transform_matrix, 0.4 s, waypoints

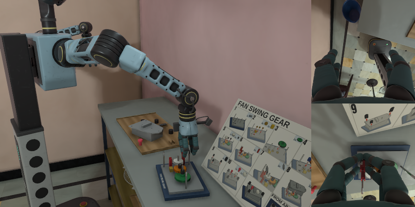R 344 -615 82, 5 -3 -100, -45 -89 0, 0, tips 18 -7 130, 19 7 130, -19 12 131, -19 -15 131. L 342 334 298, 0 0 -100, 0 -100 0, 112, tips 19 66 131, 19 -66 131, -19 -66 131, -19 66 131. Base. Camera -239 -1246 555, 54 78 -31, 82 -57 -1
right matrix: 0.892 -0.450 0.047 0.344 -0.449 -0.893 -0.027 -0.615 0.054 0.004 -0.999 0.082; gripper: 0.000; thumb: 0.018 -0.007 0.130; index: 0.019 0.007 0.130; middle: -0.019 0.012 0.131; ring: -0.019 -0.015 0.131
left matrix: 1.000 0.000 -0.002 0.342 0.000 -1.000 0.000 0.334 -0.002 0.000 -1.000 0.298; gripper: 0.112; thumb: 0.019 0.066 0.131; index: 0.019 -0.066 0.131; middle: -0.019 -0.066 0.131; ring: -0.019 0.066 0.131
base: 0.000 0.000 0.000

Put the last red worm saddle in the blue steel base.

right matrix: 0.892 -0.450 0.046 0.343 -0.449 -0.893 -0.027 -0.615 0.054 0.004 -0.999 0.076; thumb: 0.018 -0.005 0.129; index: 0.019 0.003 0.128; middle: -0.019 0.005 0.129; ring: -0.019 -0.009 0.129
left matrix: 1.000 0.000 -0.001 0.342 0.000 -1.000 -0.001 0.335 -0.001 0.001 -1.000 0.297
